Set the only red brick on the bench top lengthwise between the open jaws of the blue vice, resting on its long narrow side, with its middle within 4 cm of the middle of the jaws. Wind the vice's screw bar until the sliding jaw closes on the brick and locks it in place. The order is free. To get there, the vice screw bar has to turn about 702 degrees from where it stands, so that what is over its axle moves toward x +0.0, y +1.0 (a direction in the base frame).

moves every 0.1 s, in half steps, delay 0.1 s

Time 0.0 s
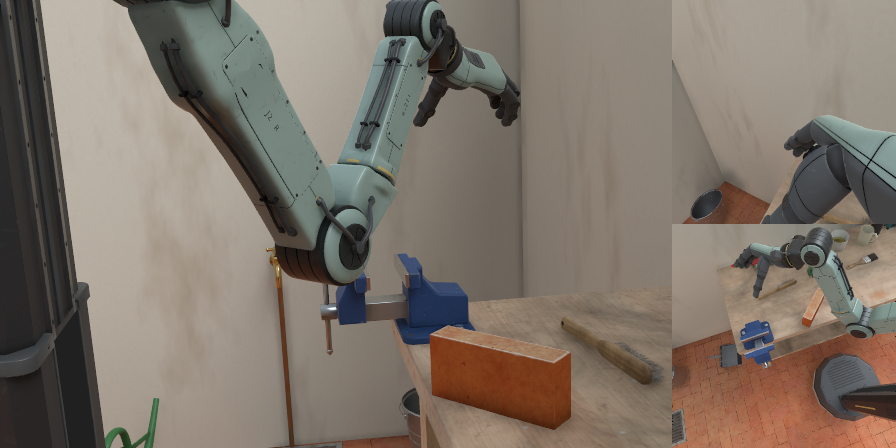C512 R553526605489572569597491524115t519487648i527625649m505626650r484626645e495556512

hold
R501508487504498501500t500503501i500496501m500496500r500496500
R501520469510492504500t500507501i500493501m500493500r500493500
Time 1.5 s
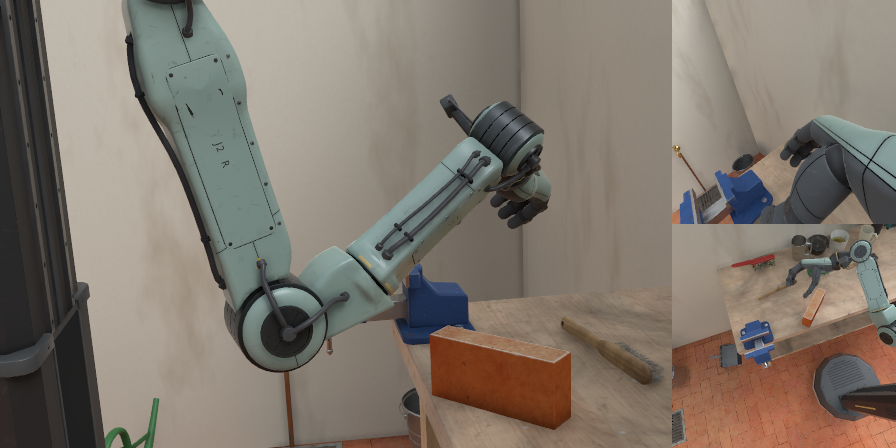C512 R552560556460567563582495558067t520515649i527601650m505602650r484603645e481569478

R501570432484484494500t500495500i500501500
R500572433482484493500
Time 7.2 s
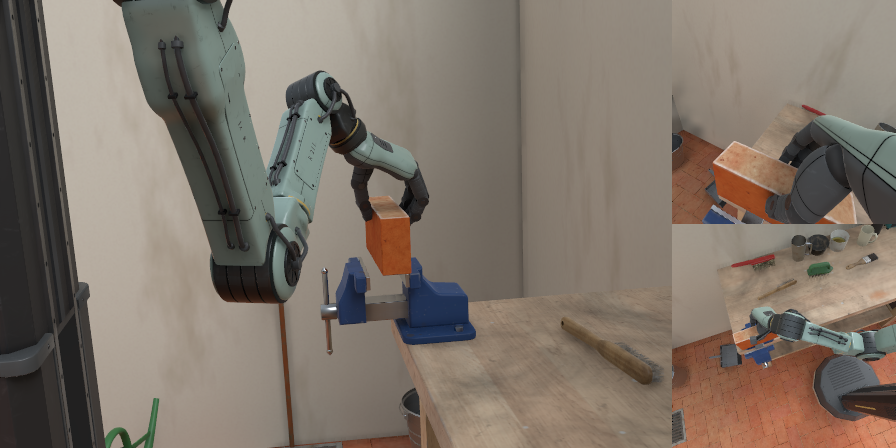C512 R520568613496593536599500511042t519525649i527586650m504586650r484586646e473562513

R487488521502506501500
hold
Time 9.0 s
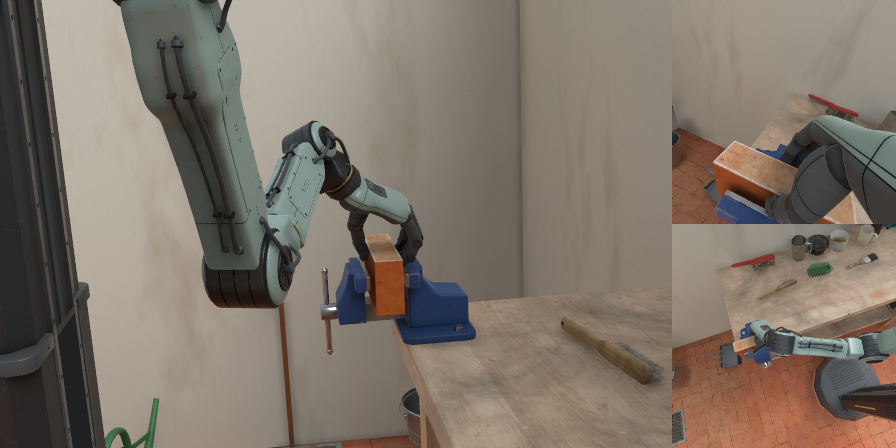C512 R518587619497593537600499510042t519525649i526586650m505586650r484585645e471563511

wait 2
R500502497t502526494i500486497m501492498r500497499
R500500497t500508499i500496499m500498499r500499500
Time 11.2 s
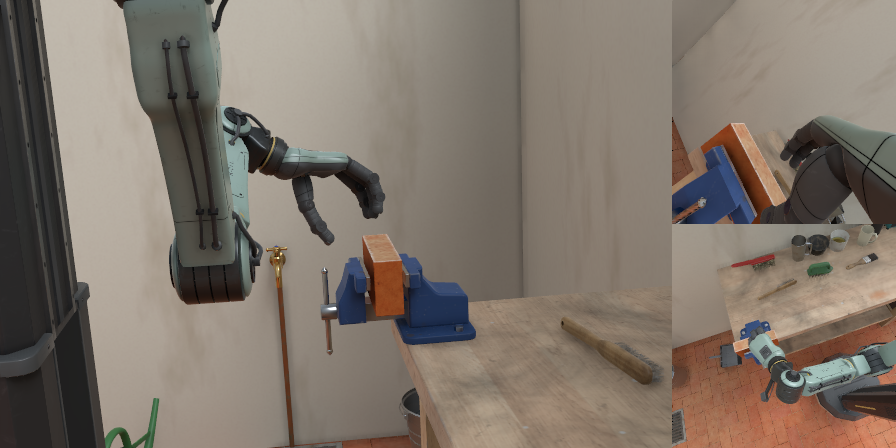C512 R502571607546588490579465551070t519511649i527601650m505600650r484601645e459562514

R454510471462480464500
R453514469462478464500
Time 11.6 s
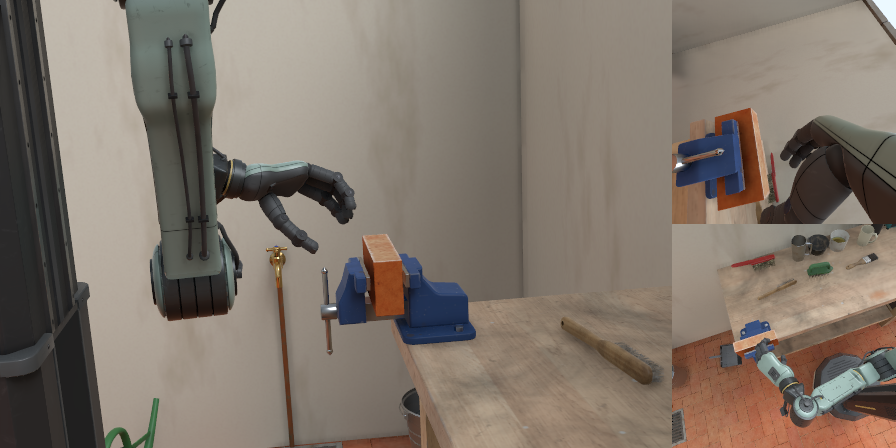C512 R493572600571567477558463572070t519511649i527601650m505600650r484601645e453564507

R460518473465482467500
R466516475470484471500
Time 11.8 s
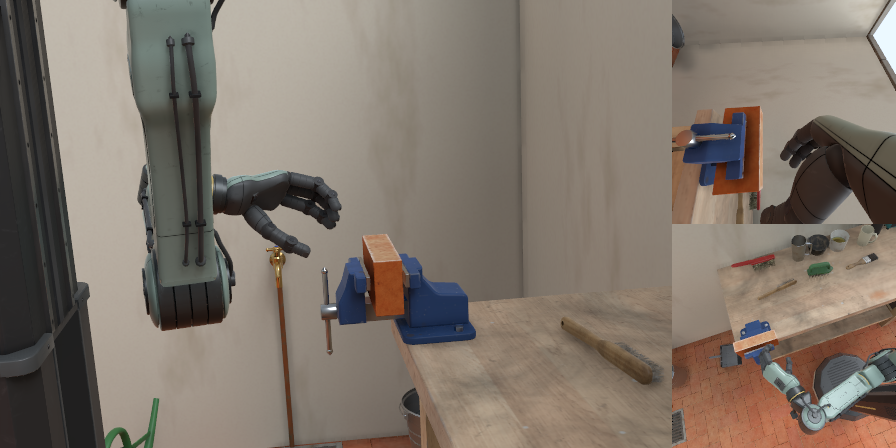C512 R488573597581553475547467582070t519511649i527601650m505600650r484601645e452566503

R473514479476488479500
R481510486483492486500
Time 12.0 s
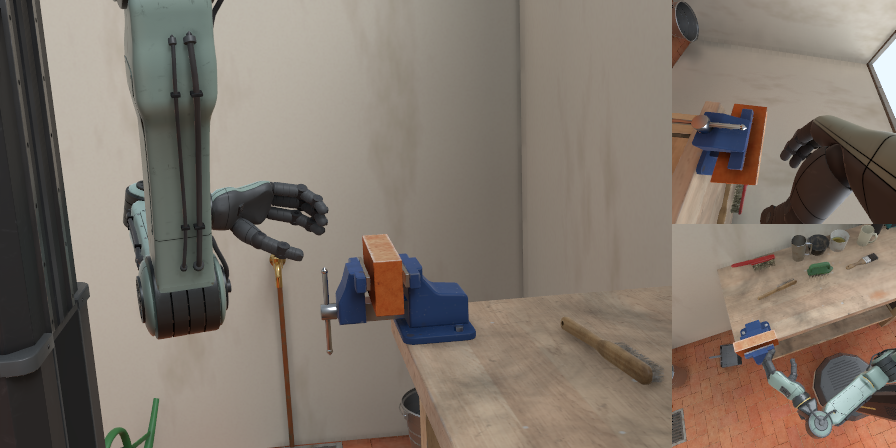C512 R485574594588540475538472588070t519511649i527601650m505600650r484601645e451567499

R490506494491496492500
hold
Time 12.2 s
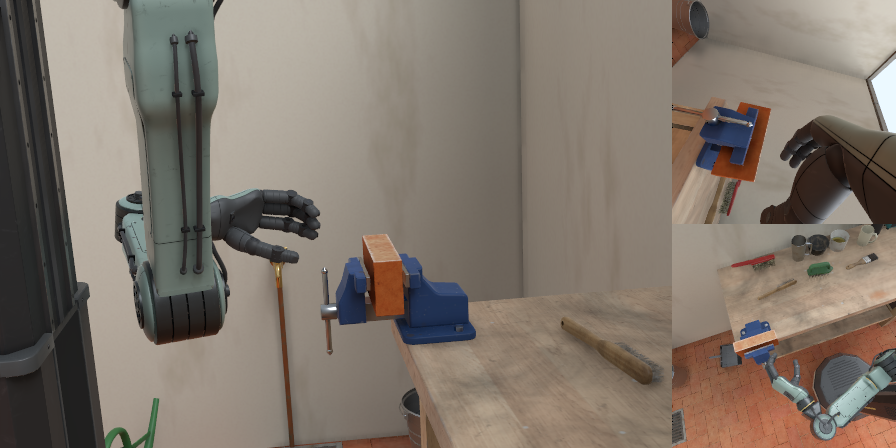C512 R482575592591532475533476591070t519511649i527601650m505600650r484601645e451567497

hold
Rm500500499
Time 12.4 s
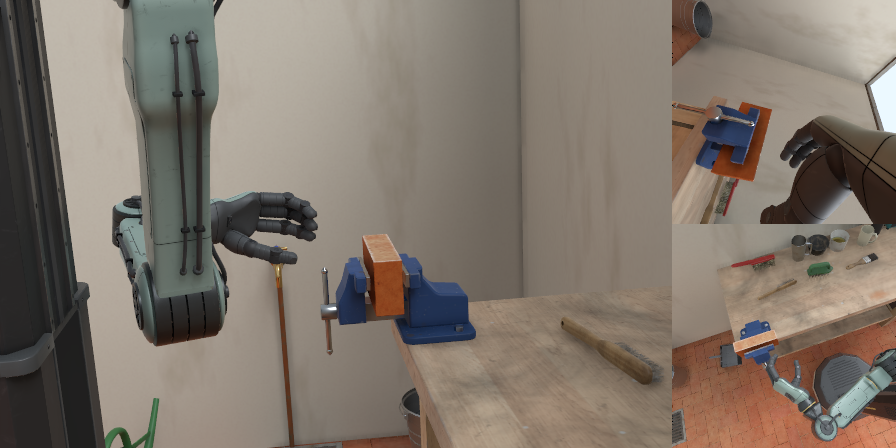C512 R482575592592531476532476592070t519511649i527601650m505600650r484601645e451567497

R501498498t519508501i501512499m500505500r500501500
Rt552536492i503533493m500519501r499513501
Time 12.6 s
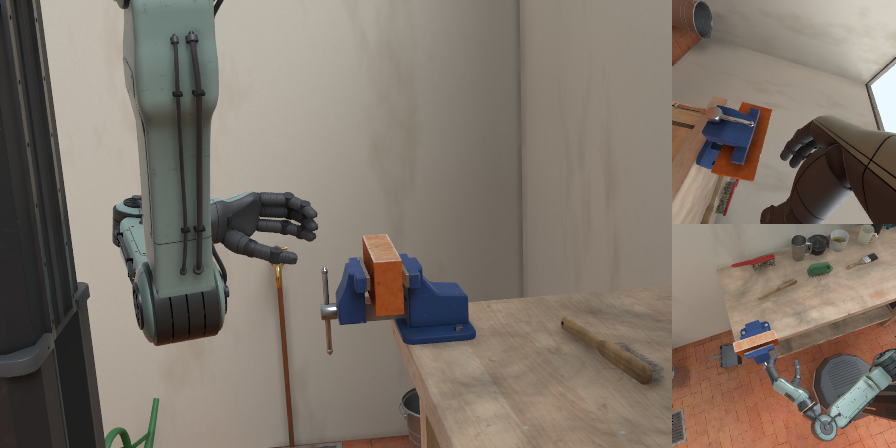C512 R482575592592531475532476592070t519511649i527601650m505600650r484601645e451567497

Rt564564473i505551482m500550496r498532498
Rt542582453i506550472m500568478r496550486
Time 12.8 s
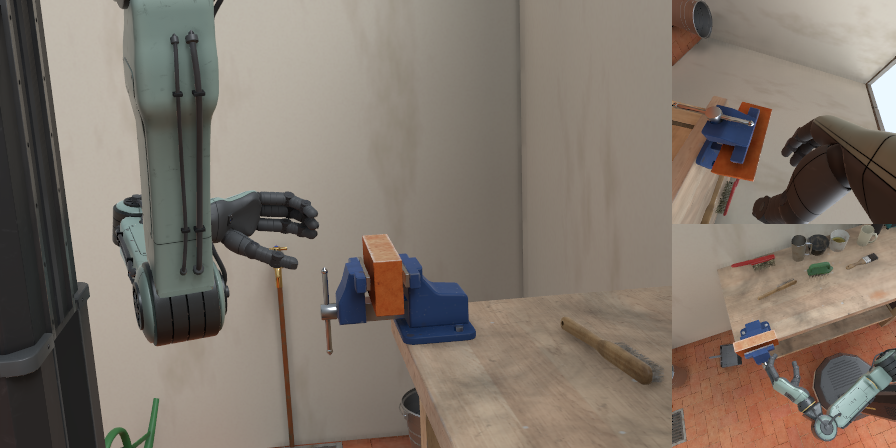C512 R482575592592531475533476592071t544523650i528616648m505608651r483606646e451567497

Rt499578447i504530479m500557472r495554473
Ri502514487r497530482
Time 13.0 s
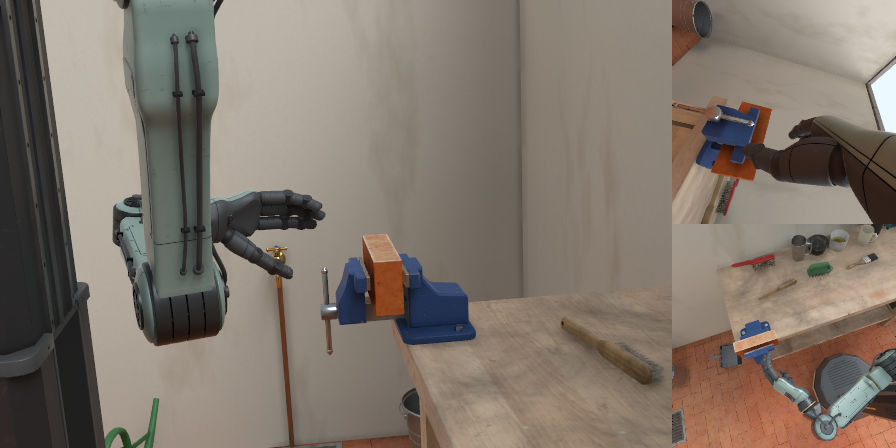C512 R482575592592531475533476592060t590574623i532654633m505653645r481636642e451567497

Rt490518487i501507493m500505495r499512490
Rt497501501i501500501m500491507r499503497
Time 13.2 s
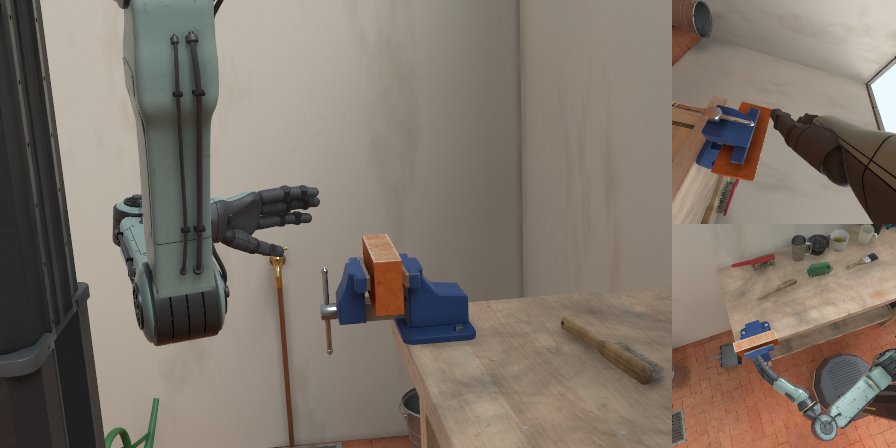C512 R482575592592531475533476592037t579617592i534666622m505681625r478667624e451567497

Rt495490513i502486513m501434526r501472517
Rt484483519i503476519m501382496r505407515
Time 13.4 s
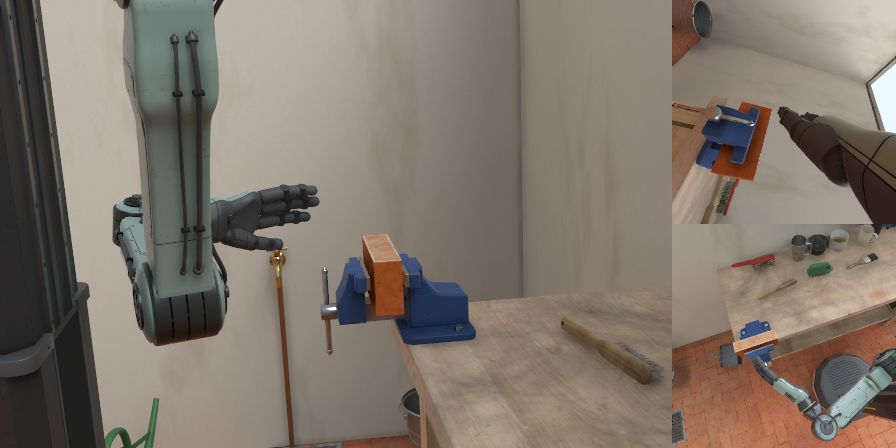C512 R482575592592531475533476592034t576619591i534669619m505677629r478668622e451567497

Rt473479518i503474518m501388446r508382467
Rt473486509m502442429r507419433
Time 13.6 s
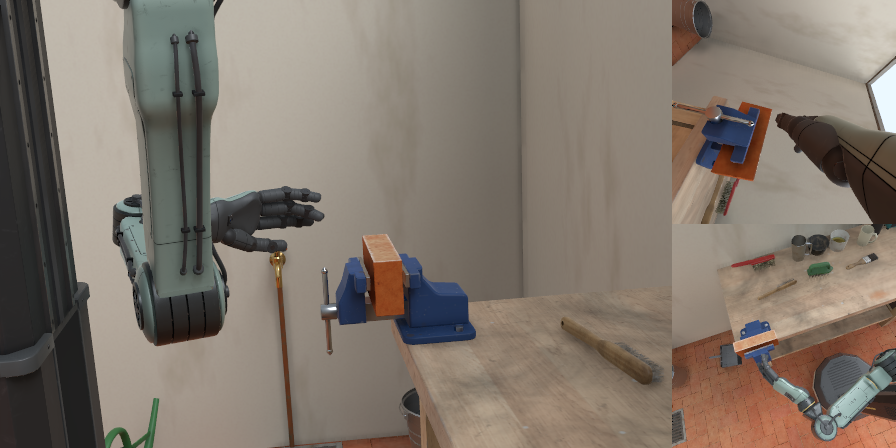C512 R482575592592531475533476592001t568610604i536654632m505606650r480626644e451567497

Rt483494501i500491505r503474438
Rt494497499i499492504
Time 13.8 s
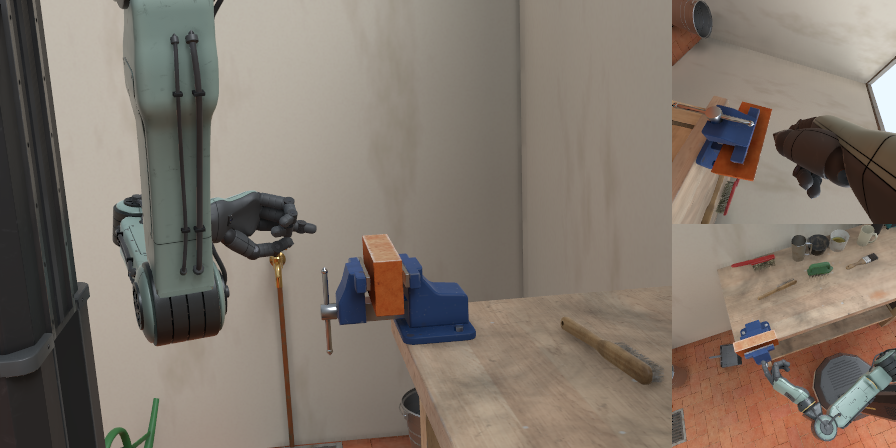C512 R482575592592531475533476592000t548599613i538640641m507548592r486546598e451567497

Rt499496502m500500496r500501493
R500502500r500500498
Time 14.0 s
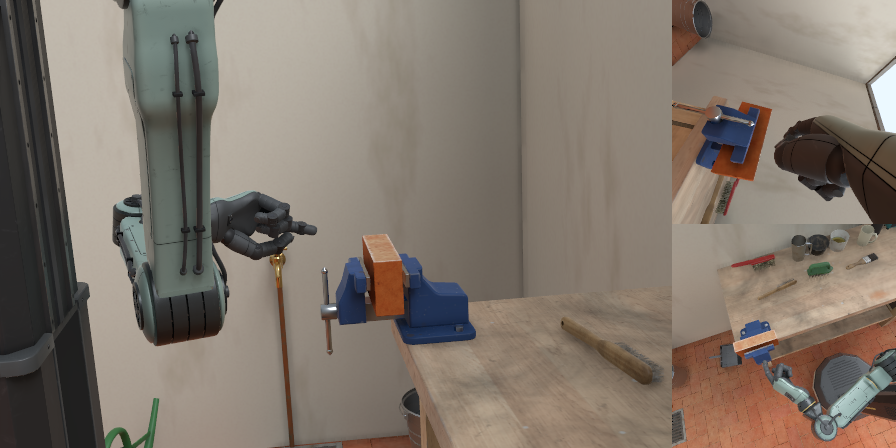C512 R482575592592531475533476592000t542597611i537636643m507548579r487545573e451567497

R500508500t500497502e501508498
R500522500t500499500e501524498
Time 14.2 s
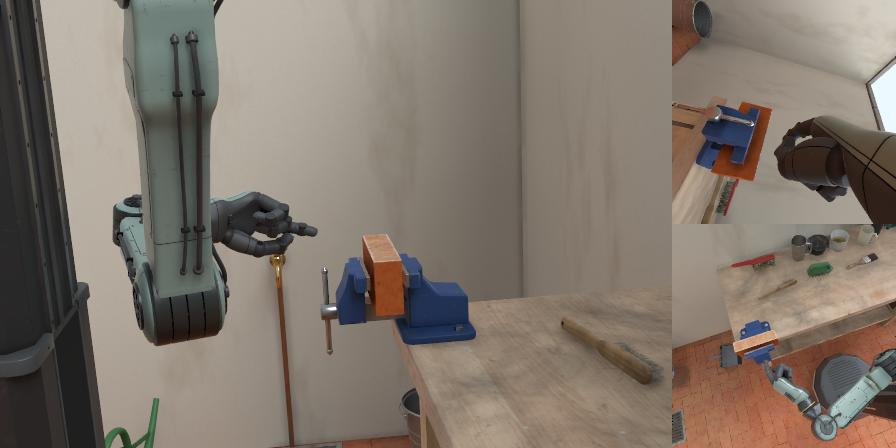C512 R482575592592531475533476592000t542594613i537632645m507548578r487545572e451567497

R500536500t499499500e501538498
R500548500e501544498
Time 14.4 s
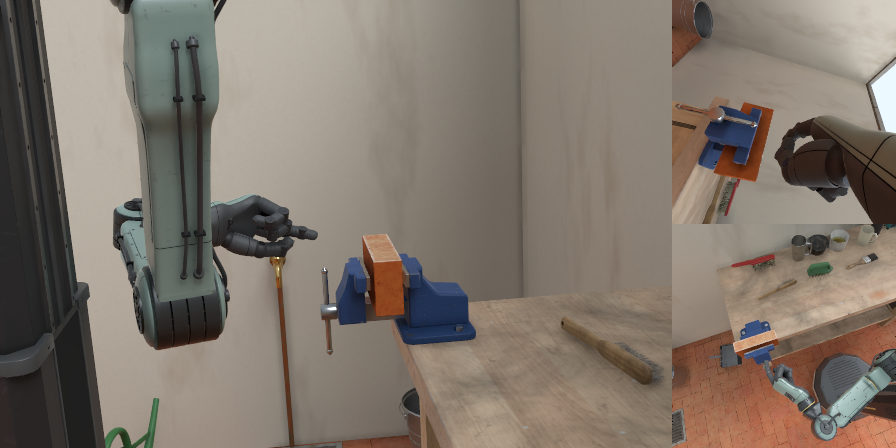C512 R482577592592531475533476592000t542593614i537632645m507548578r487545571e451570497

R500552500e501544498
R500548500e501542498
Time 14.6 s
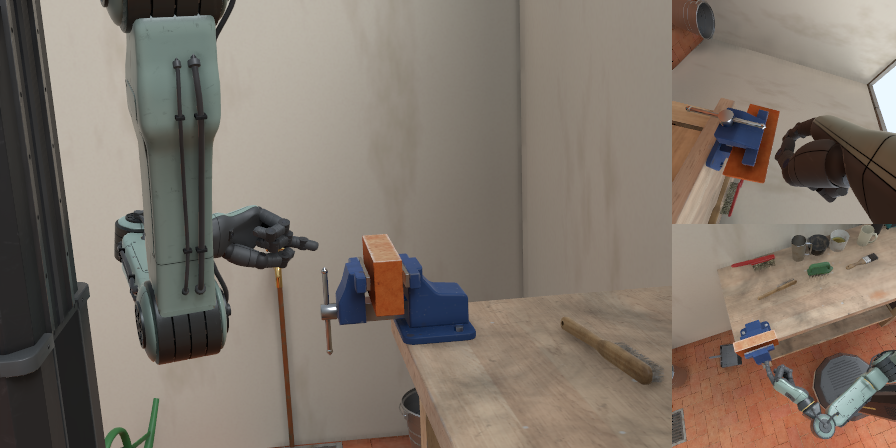C512 R482583592592531475533476592000t541593614i537632645m507548578r487545571e451574497

R500544500e501542498
R500540500e501542498
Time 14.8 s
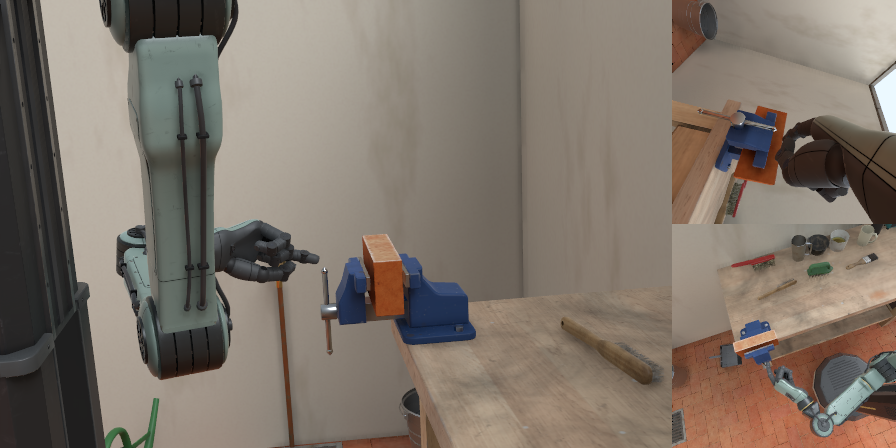C512 R482589592592531475533476592000t541593614i537632645m507548578r487545571e451579497

R500540500e501542498
R500540500e501542498
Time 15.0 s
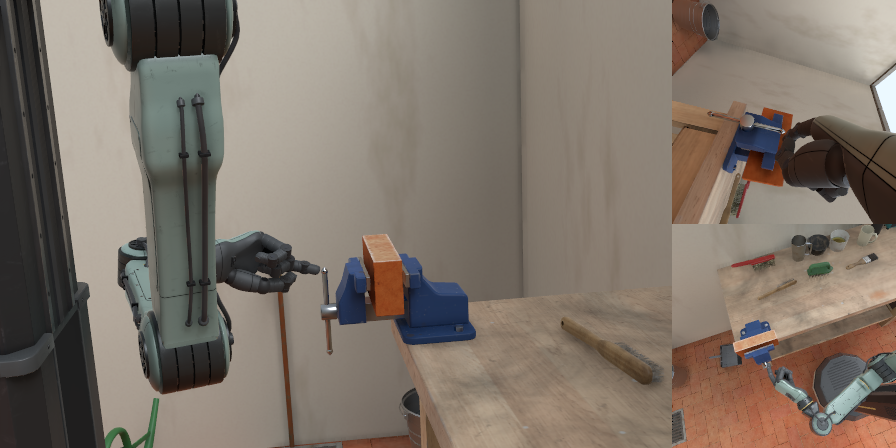C512 R482593592592531475533476592000t541593614i537632645m507548578r487545571e451584497

R500534500e500542500
R500522500e500536500
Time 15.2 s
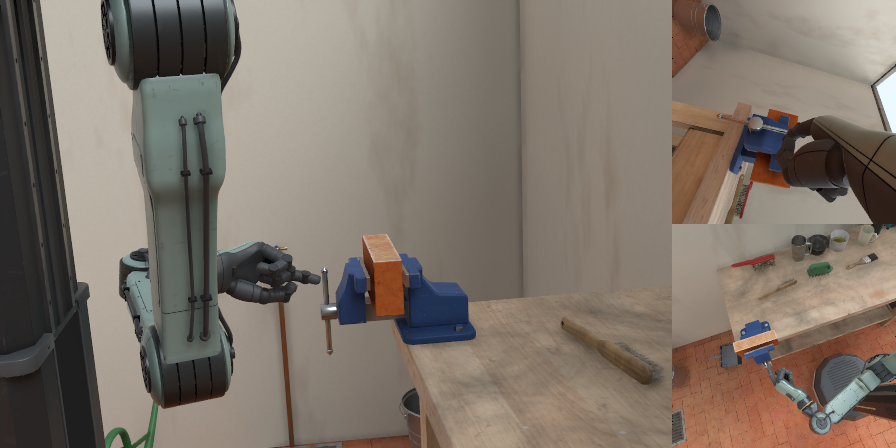C512 R482598592592531475533476592000t541593614i537632645m507548578r487545571e451588497

hold
hold
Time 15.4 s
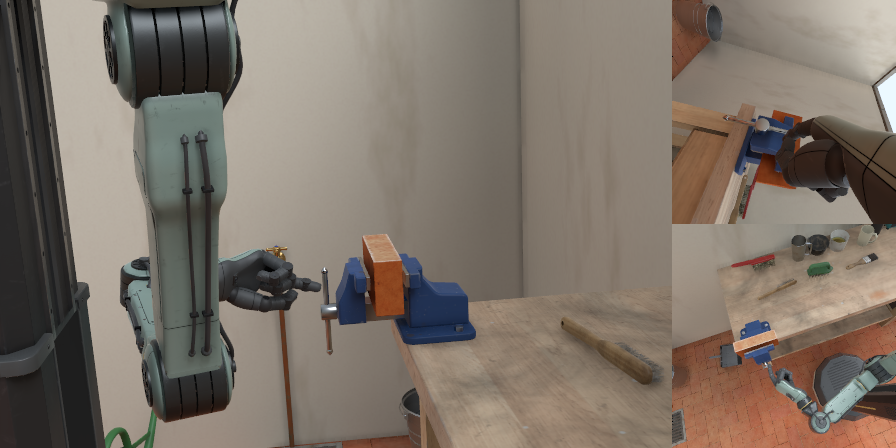C512 R482601592592531475533476592000t541593614i537632645m507548578r487545571e451593497

hold
hold
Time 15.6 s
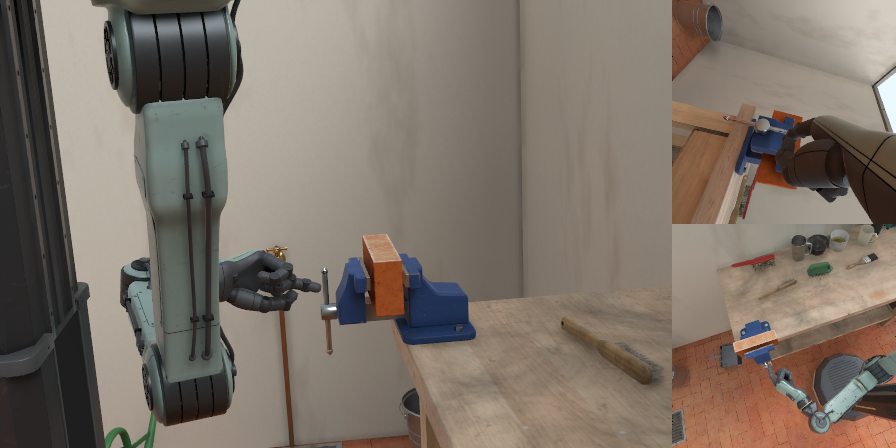C512 R482601592592531475533476592000t541593614i537632645m507548578r487545571e451593497

hold
R520502499
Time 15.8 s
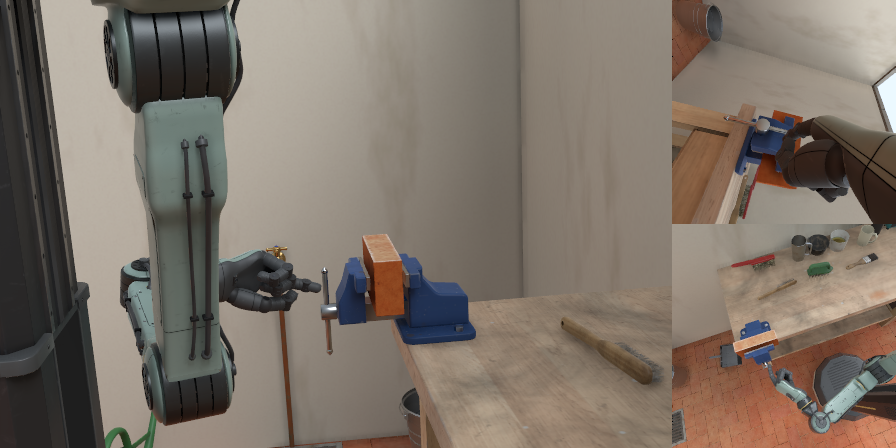C512 R482601592592531475533476592000t541593614i537632645m507548578r487545571e451593497

R538502502
R535498512
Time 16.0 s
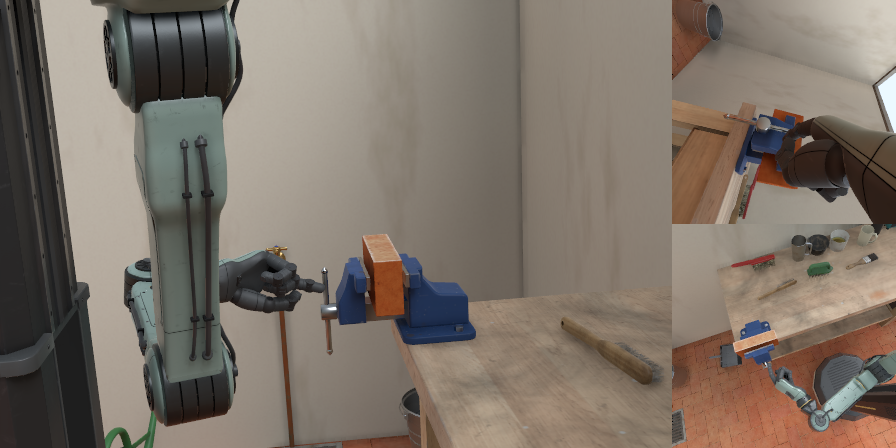C512 R484601592592531475533476592000t541593614i537632645m507548578r487545571e452593497

R522494524
R507496541
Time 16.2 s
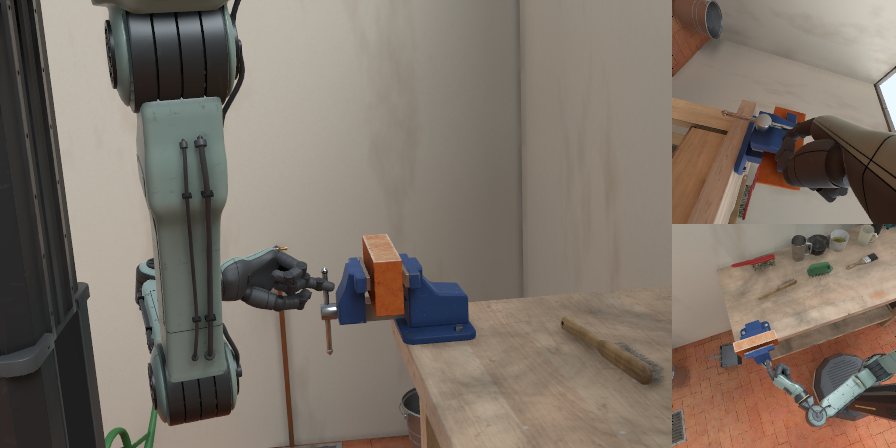C512 R489601594592531475533477591000t541593614i537632645m507548578r487545571e453593497

R498502554
R498522570i501504498
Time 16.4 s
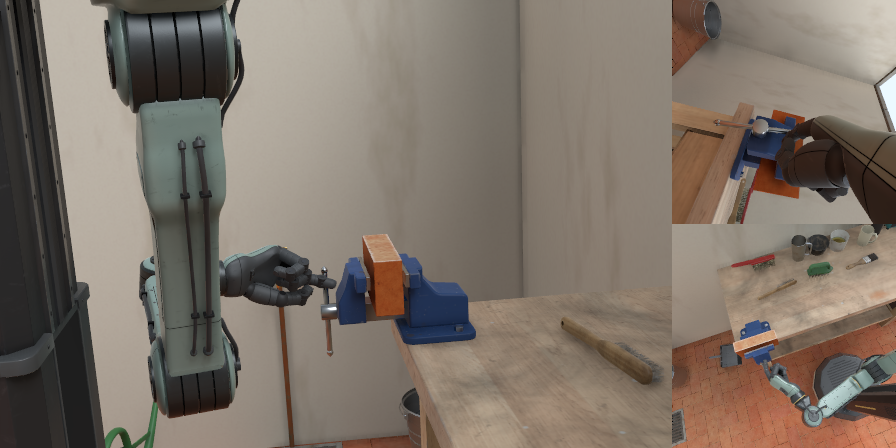C512 R489600598592531475533476592000t541593614i536627647m507548578r487545571e452592500

R498544575
R500568558
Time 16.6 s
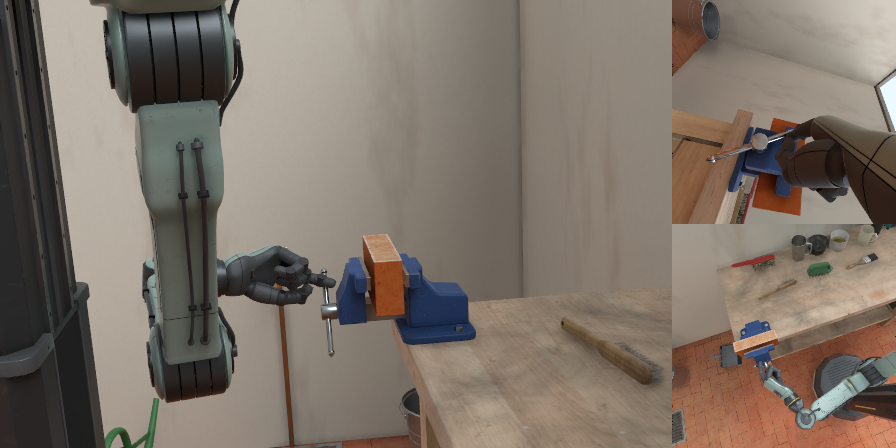C512 R488603606592531475533476591000t541593614i534624648m507548578r487545571e451590507

R500584534i504508497
R500590500i505507497
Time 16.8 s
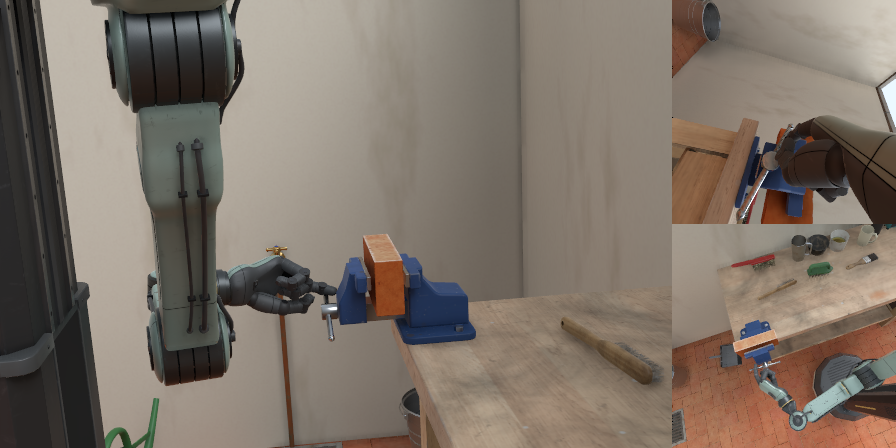C512 R488610611592531475533475591000t541593614i533628646m507548578r487545571e449587513

R502586470i505506498
R505570443i506502499
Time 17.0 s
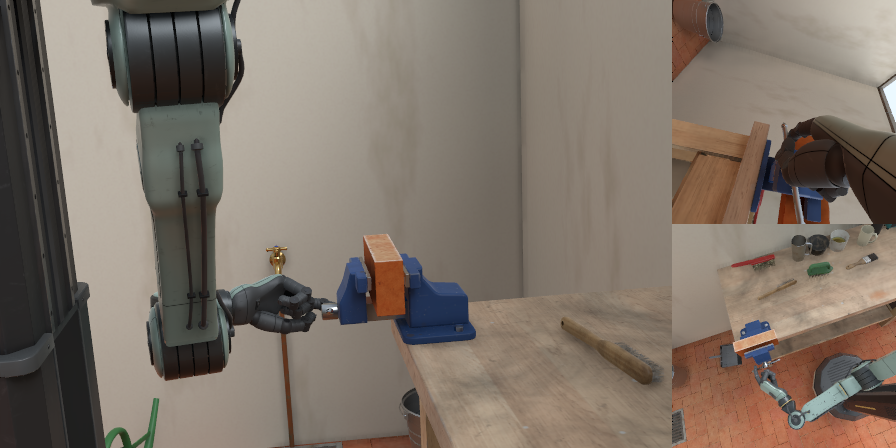C512 R489619610592531475533475591000t541593614i534636643m507548578r487545571e449586515

R506550423i506499500
R505520412i506497501
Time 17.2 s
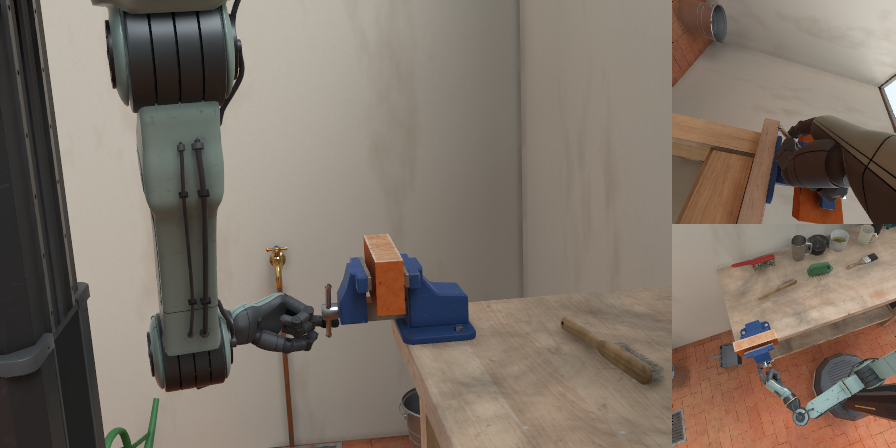C512 R489624606592531475533475591000t541593614i535641641m507548578r487545571e450588511

R505488409i504493503
R506456420i501490505
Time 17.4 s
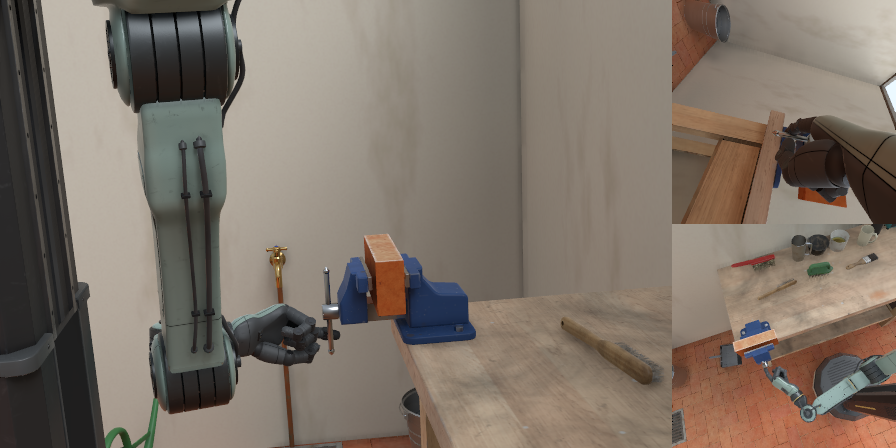C512 R490627595592532476533476591000t541593614i543645638m507548578r487545571e452592502

R506432439i498489506
R504414469i495488506
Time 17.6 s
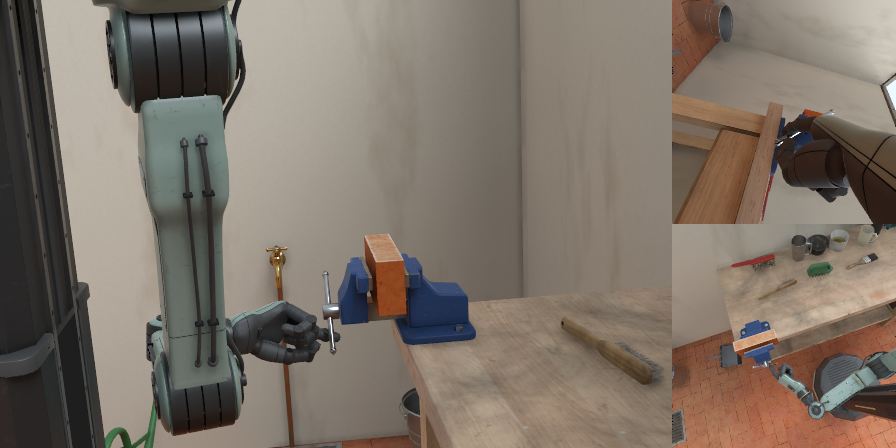C512 R491621588592532476532477592000t541593614i548642639m507548578r487545571e454594492

R500408497i492489506
R499414528i490490505
